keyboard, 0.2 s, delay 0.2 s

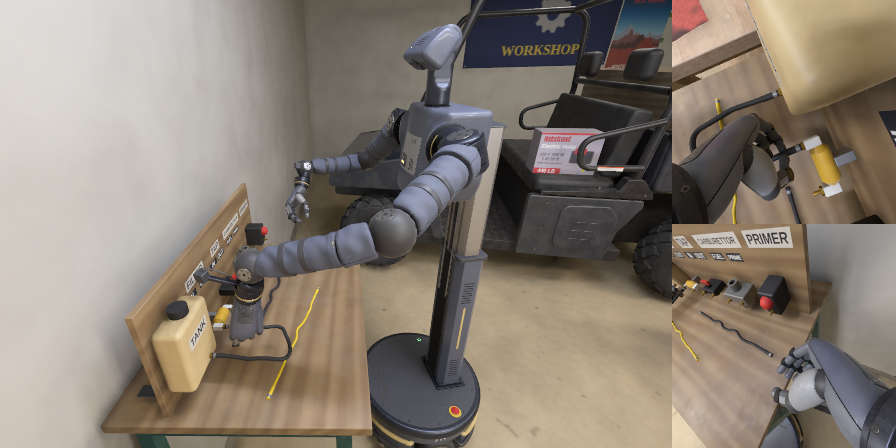R -149 548 1183, 45 65 -62, -88 42 -21, 21, tips 15 29 124, 21 65 125, 4 65 125, -12 65 122, -27 68 110. L -264 595 627, -30 74 61, -2 -64 77, 0, tips 18 -37 106, 19 -56 108, 6 -45 63, -10 -43 55, -22 -42 50. Base. Camera 655, -1 44 90, 100 2 0

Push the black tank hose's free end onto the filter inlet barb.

R> x1 L> d1 s1 thumb 0 3 2 index -1 -3 3 middle 0 0 1 ring 0 1 1 B 0 0 -0.1
